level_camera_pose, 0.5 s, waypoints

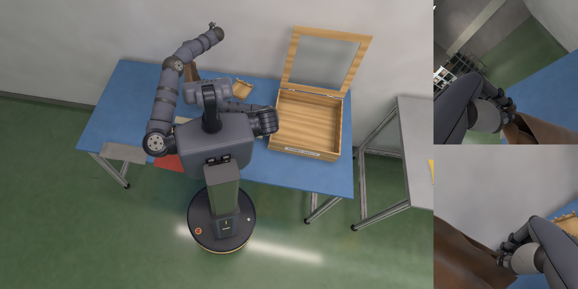R -127 1228 1064, -65 37 67, 72 0 70, 0, tips 15 39 126, 21 52 126, 4 49 127, -13 48 122, -28 50 109. L -197 1042 1077, -34 94 -3, 94 34 -2, 0, tips 15 -40 124, 24 -51 126, 4 -48 125, -12 -47 122, -28 -49 110. Base. Camera 2341, -3 88 47, 100 4 0
R468807516435537567572500570000t500500500i500500500m500500500r500500500l500500500 L451760519466594497594534498000t500500500i500500500m500500500r500500500l500500500 B500500500

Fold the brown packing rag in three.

Rt502521492i499487495m501493496 Lt502482493i497512495m501504498
